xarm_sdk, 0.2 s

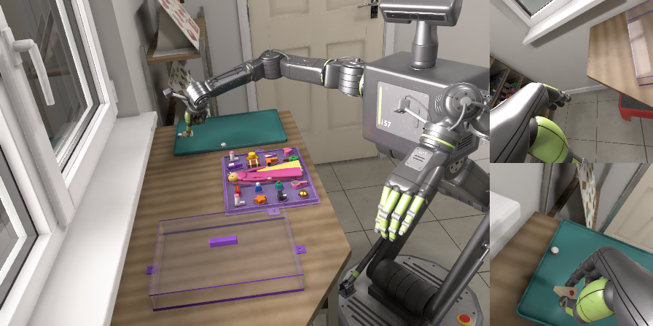R 423 -680 79, 25 -18 -95, -57 -82 0, 4, tips 15 33 124, 16 59 125, 7 44 65, -10 40 58, -21 40 53. L 454 288 241, 0 0 -100, -100 0 0, 96, tips 15 12 123, 21 -106 124, 4 -106 125, -13 -107 122, -28 -104 102. Base. Camera 1033 702 762, -45 -75 -49, -82 56 -11
right.set_servo_cartesian([422.7, -679.6, 79.2, 179.9, -18.0, -34.5])
right.set_gripper_position(33)
right.move_thumb(15.2, 32.7, 124.4)
right.move_index(15.9, 59.1, 125.3)
right.move_middle(6.6, 43.7, 65.3)
right.move_ring(-9.6, 40.4, 58.0)
right.move_little(-21.3, 39.8, 52.6)
left.set_servo_cartesian([454.5, 287.5, 241.2, 179.8, 0.1, -90.1])
left.set_gripper_position(850)
left.move_thumb(15.1, 12.0, 123.1)
left.move_index(21.1, -105.7, 124.2)
left.move_middle(4.0, -106.2, 125.3)
left.move_ring(-12.5, -106.9, 121.5)
left.move_little(-28.1, -104.4, 102.2)
base.move(0.0, 0.0, 0.0)

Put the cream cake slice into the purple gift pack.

right.set_servo_cartesian([407.4, -659.1, 80.8, 180.0, -17.9, -19.5])
right.set_gripper_position(0)
right.move_thumb(16.9, 44.6, 121.2)
right.move_index(17.6, 48.3, 121.5)
right.move_middle(6.6, 44.7, 63.3)
right.move_ring(-9.7, 40.8, 57.4)
right.move_little(-21.3, 40.8, 51.6)
left.set_servo_cartesian([453.9, 287.3, 241.6, 179.9, 0.1, -90.0])
base.move(-0.1, -0.1, 0.0)
